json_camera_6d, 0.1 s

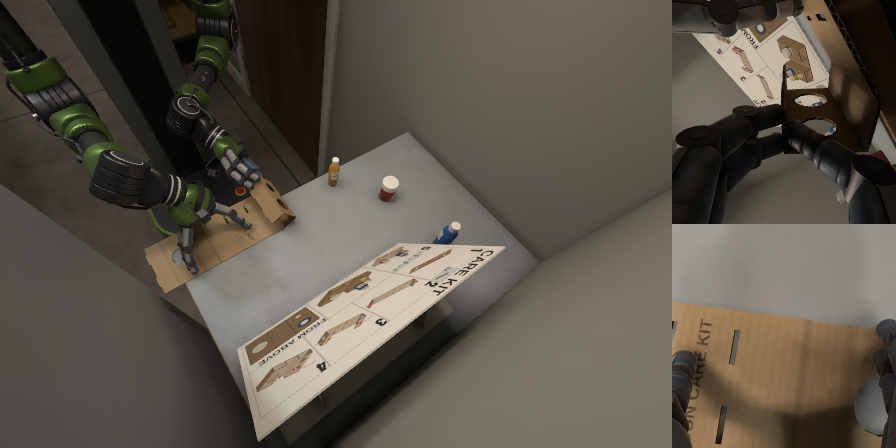R -259 45 711, 28 75 61, -66 60 -44, 126, tips 0 -75 145, 12 74 147, -12 74 147. L -190 -101 747, 62 69 -37, 48 5 88, 0, tips 0 8 143, 12 -8 146, -12 -4 145. Base. Camera 687, 9 -47 -88
{"right": {"position": [-0.259, 0.045, 0.711], "rotation": [0.694, 0.282, -0.662, -0.664, 0.604, -0.439], "gripper": 0.126, "thumb": [0.000, -0.075, 0.145], "index": [0.012, 0.074, 0.147], "middle": [-0.012, 0.074, 0.147]}, "left": {"position": [-0.190, -0.101, 0.747], "rotation": [-0.624, 0.720, 0.304, 0.479, 0.045, 0.876], "gripper": 0.000, "thumb": [0.000, 0.008, 0.143], "index": [0.012, -0.008, 0.146], "middle": [-0.012, -0.004, 0.145]}, "base": [0.000, 0.000, 0.000]}

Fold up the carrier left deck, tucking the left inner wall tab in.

{"right": {"position": [-0.260, 0.048, 0.717], "rotation": [0.698, 0.286, -0.656, -0.663, 0.603, -0.443], "gripper": 0.117, "thumb": [0.000, -0.072, 0.146], "index": [0.012, 0.074, 0.147], "middle": [-0.012, 0.069, 0.148]}, "left": {"position": [-0.204, -0.090, 0.746], "rotation": [-0.455, 0.706, 0.543, 0.648, -0.156, 0.746], "gripper": 0.000, "thumb": [0.000, -0.019, 0.127], "index": [0.012, 0.018, 0.131], "middle": [-0.012, 0.015, 0.133]}, "base": [0.000, 0.000, 0.000]}
